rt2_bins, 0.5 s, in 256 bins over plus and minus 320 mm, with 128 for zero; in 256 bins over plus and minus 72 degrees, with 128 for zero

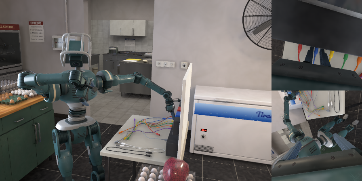R 418 -114 412, -48 61 -62, 35 -52 -78, 110. L 333 721 62, 26 19 -95, 59 -81 0, 21. Base. Camera 1606 -738 771, -75 61 -24, 63 78 2

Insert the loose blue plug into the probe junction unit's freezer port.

0 128 128 128 128 128 128 0 115 126 139 128 128 128 206 128 128 128
